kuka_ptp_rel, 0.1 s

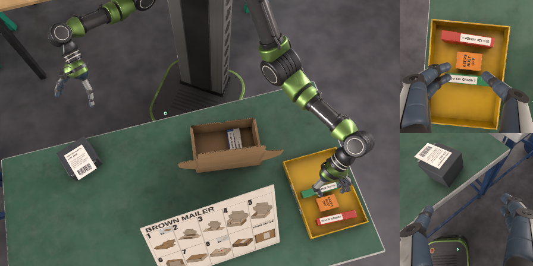R joints 29 -16 121 53 -92 54, 462 -280 935, 64 0 -76, 1 -100 1, 126, tips 0 -72 146, 12 71 147, -12 71 147. L joints 60 29 65 42 -92 61, 462 704 891, 26 24 -93, 60 -80 -4, 56, tips 0 37 145, 12 -36 146, -12 -36 146. Torso joints 684. Base. Camera 882 444 2210, -33 -17 -93, -36 93 -4

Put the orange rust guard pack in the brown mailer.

R: PTP_REL {A1 0.12, A2 -0.04, A3 0.04, A4 0.06, A5 -0.08, A6 -0.08}
R: GRIP(126.1)
L: PTP_REL {A1 0.02, A2 -0.13, A3 0.29, A4 0.01, A5 -0.11, A6 0.07}
